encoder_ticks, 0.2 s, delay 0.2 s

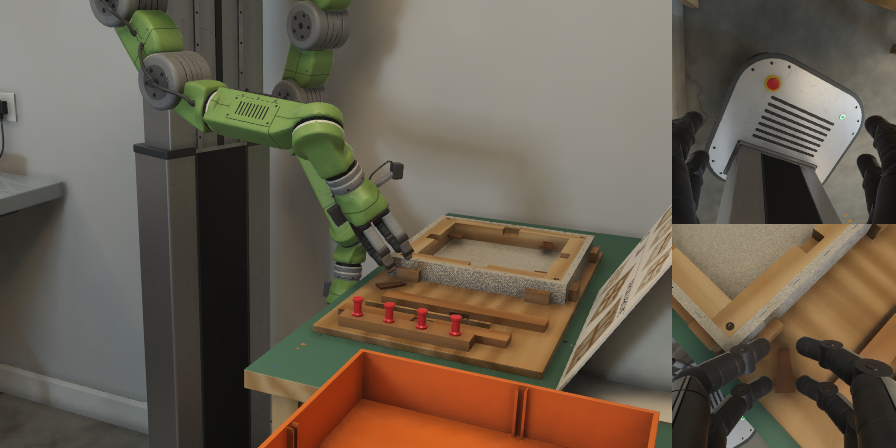R joints -8 -52 78 60 51 -81 52, 416 -42 887, 25 47 -84, 88 -47 0, 20, tips 18 -18 147, 18 18 147, -18 18 147, -18 -18 147. L joints -2 -23 -8 70 27 -42 116, 137 154 571, 6 -17 -98, 43 -89 18, 126, tips 18 74 147, 18 -74 147, -18 -74 147, -18 74 147. Torso joints 808. Base. Camera 1198 -1064 1308, -64 72 -28, 74 67 2
1961,1455,2937,2732,2630,1125,2643,20,18,-18,147,18,18,147,-18,18,147,-18,-18,147,2020,1784,1956,2850,2356,1568,3371,126,18,74,147,18,-74,147,-18,-74,147,-18,74,147,808,0,0,2048

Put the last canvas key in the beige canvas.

1960,1460,2931,2727,2626,1132,2639,19,18,-17,147,18,17,147,-18,17,146,-18,-17,147,2020,1784,1956,2850,2356,1568,3371,126,18,74,147,18,-74,147,-18,-74,147,-18,74,147,808,0,0,2048
